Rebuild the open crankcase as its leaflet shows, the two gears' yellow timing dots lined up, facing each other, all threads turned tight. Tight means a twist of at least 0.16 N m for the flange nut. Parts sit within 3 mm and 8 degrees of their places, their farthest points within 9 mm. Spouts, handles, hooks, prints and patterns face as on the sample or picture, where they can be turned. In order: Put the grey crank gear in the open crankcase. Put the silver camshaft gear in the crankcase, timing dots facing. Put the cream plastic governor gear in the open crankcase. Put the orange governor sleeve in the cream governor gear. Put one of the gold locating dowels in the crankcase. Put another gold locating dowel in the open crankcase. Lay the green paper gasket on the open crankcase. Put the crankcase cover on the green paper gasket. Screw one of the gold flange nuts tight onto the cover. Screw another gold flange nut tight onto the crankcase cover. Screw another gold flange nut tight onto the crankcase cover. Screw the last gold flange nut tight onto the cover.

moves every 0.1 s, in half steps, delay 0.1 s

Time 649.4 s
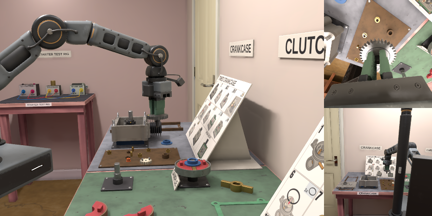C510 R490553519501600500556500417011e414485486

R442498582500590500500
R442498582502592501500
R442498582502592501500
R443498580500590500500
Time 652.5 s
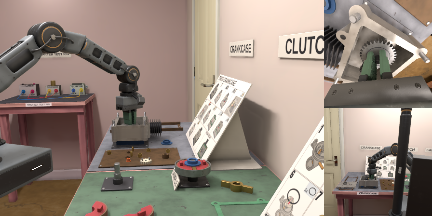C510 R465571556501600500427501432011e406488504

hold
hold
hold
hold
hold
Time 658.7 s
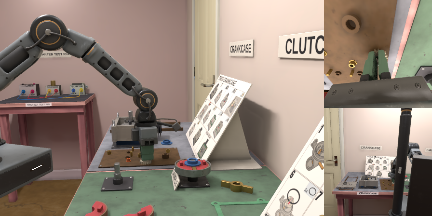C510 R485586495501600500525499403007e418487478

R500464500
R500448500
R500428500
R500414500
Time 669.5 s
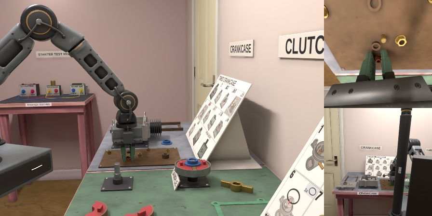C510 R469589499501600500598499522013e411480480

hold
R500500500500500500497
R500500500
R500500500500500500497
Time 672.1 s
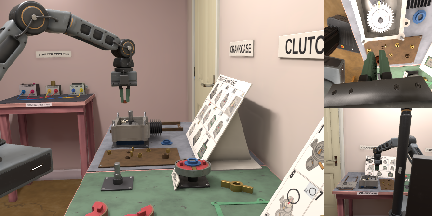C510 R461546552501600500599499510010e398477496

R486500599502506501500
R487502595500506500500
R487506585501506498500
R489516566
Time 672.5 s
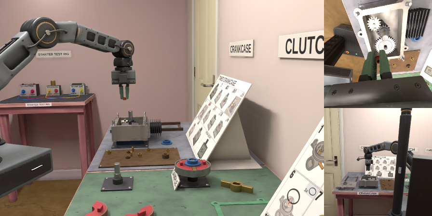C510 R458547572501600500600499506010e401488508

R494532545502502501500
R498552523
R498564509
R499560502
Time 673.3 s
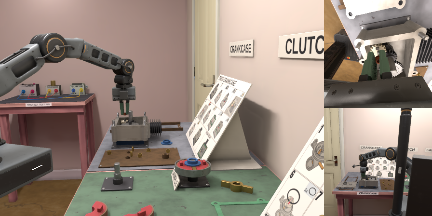C510 R457565577500600501600500505010e403496514

R500508500
hold
hold
hold
R500504500
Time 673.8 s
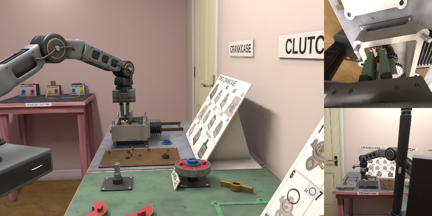C510 R457567577500600501600500505010e404497514

R500512500
R500516500
R501516498
R500514497
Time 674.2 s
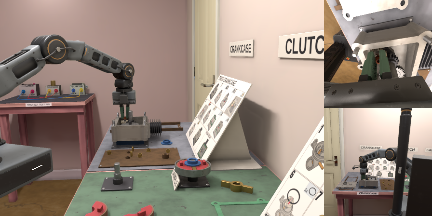C510 R457570577500600501600500505010e404498515

R498512499
hold
hold
R500504500500502500506
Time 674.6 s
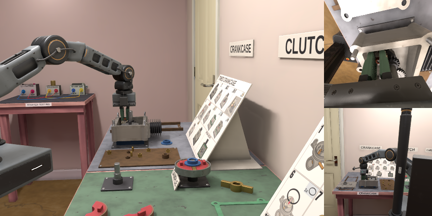C510 R457571577500600501600500505010e404498515

hold
hold
R500502500
hold
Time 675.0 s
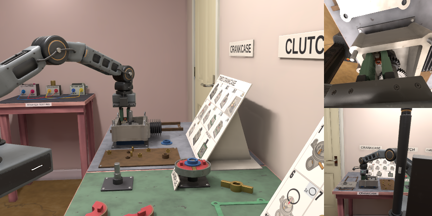C510 R457571577500600501600500504016e404498515

hold
R500490500
R500480500
R500464500
R501448498
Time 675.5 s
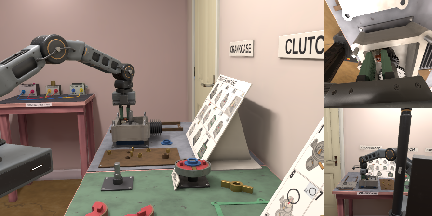C510 R457565577501600501600499504016e404497514

R501432496
R502422491500500500506
R505432476500504500500
R512448457500508500500
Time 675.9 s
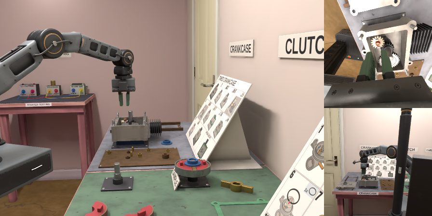C510 R458552574501600501600499503019e402491511

R516470435499512502500
R520486415499516502500
R523496405498518499500
R525498399498520499500
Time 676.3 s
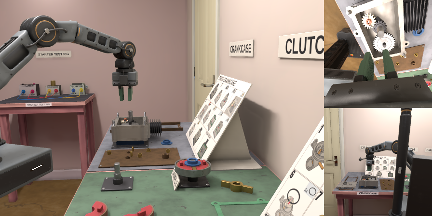C510 R463548554501600500599499490022e401481500

R524502401500520500500
R524510401500520500500
R523524408500518500500
R520540423500514500500
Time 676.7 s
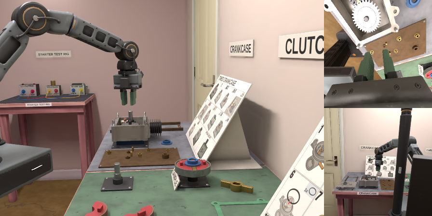C510 R467550535501600501597499477022e400475490

R514554441499510502500
R508564459497508500500
R506572475498506499500
R504572488
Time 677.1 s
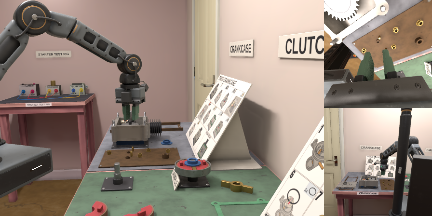C510 R470566525501600500596500470022e404477488

R502564494
R500552497
R500536500
R500524500
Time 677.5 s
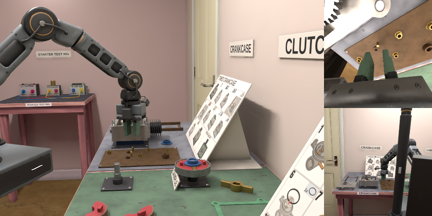C510 R470577525501600500596499471022e408480490

R500514500
R500508500
R500504500
hold
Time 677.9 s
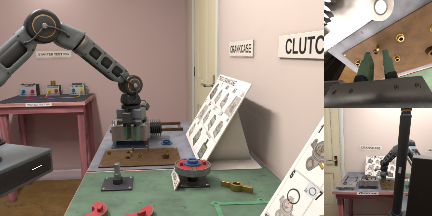C510 R470578525501600500596499471022e408481490

hold
R500506500
R500512500
R500522500
R500530500
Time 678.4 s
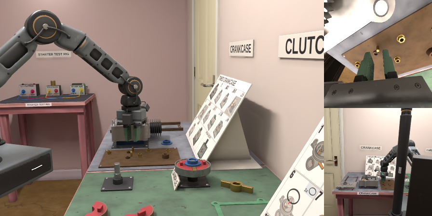C510 R470580525501600500596499471022e409483491

R500530500
R500522500
R500512500
R498508499
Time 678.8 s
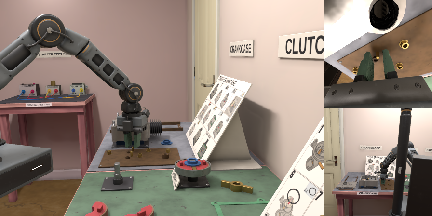C510 R470586525501600500596499471022e411485492

hold
hold
R500500500500500500478
hold
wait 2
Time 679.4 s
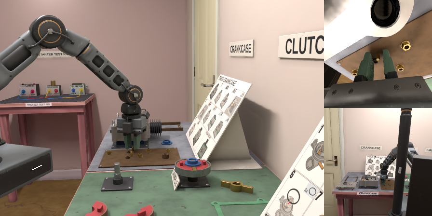C510 R470587525501600500596499471022e411485492

hold
hold
hold
hold
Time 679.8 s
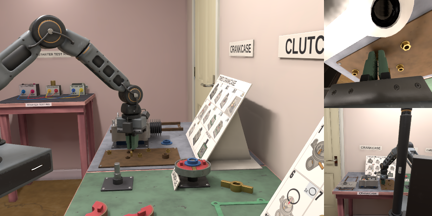C510 R470587525501600500596499471006e411485492

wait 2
R500490500
R500480500
R500464500
R500446500
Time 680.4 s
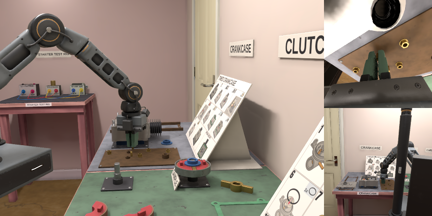C510 R470582525501600500596499471006e410483491

R502426501
R502412507
R509416522
R516432539
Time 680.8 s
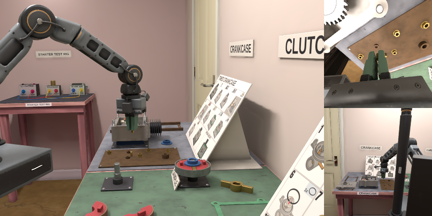C510 R471563528501600500596499470006e405478489

R528454563
R536472579
R537490582
R533500579
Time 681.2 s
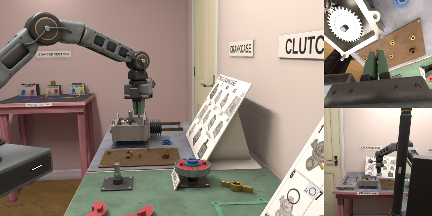C510 R479557545500600500596500471006e410486497

R526514562
R520524544
R511526523
R503522510
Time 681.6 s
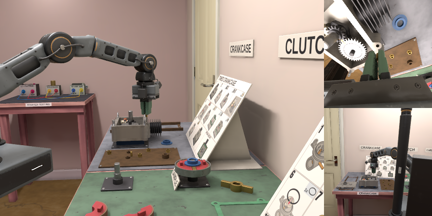C510 R482562553500600500596500471006e415498503

R500514503
R500510500
hold
hold
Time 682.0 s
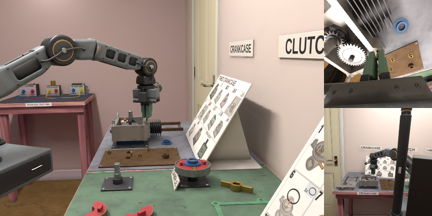C510 R482564553501600500596499471006e415499504

hold
R501504498
R501510498
R500514500
R498514499
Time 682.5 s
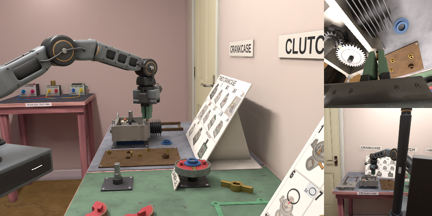C510 R482566553501600500596499470006e415499504

R498514499
R500514500
R500520500
R500522500
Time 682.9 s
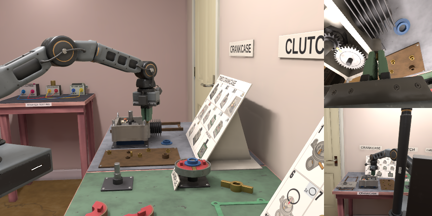C510 R482568553501600500596499471006e415500504

R498524499
R498526499
R500528500
R500532500
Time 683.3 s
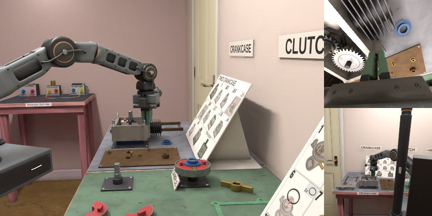C510 R482569553501600501596499471006e416500504

hold
hold
R500526500
R500518500
R500510500
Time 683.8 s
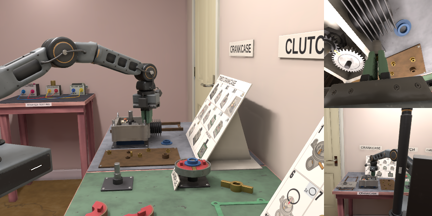C510 R482569553501600500596499471006e416500504

R500504500499500502510
R500502500500500500507
hold
hold
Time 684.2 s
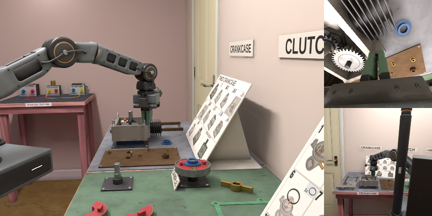C510 R482569553501600500596499471008e416500504

hold
hold
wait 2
R500492497
R500482497500502500500
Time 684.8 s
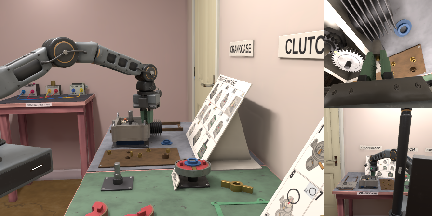C510 R482568553501600500595499470013e415500504

R499466494500506500500
R497458488500512500509
R493458475500522500500
R489466462500534500500
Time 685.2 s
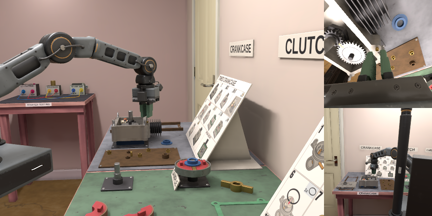C510 R481561550501600500592499461013e413494501

R485480449500548500500
R482492437499560502500
R478498422499572502500
R476500415500580500500
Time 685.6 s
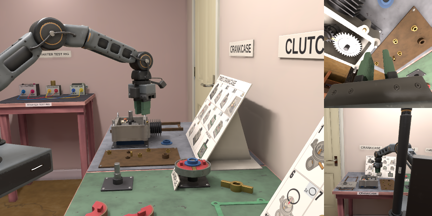C510 R477558534501600500560499420022e409483493

R475502412500582500500
R476506415500578500500
R479518427500568500500
R483532443500556500500
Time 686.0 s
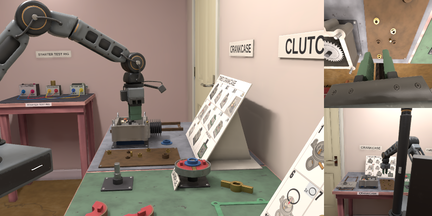C510 R472560518501600500514500401022e403475484

R488550456500542500500
R491560468500530500500
R496556482500518500500
R499548492499508502500
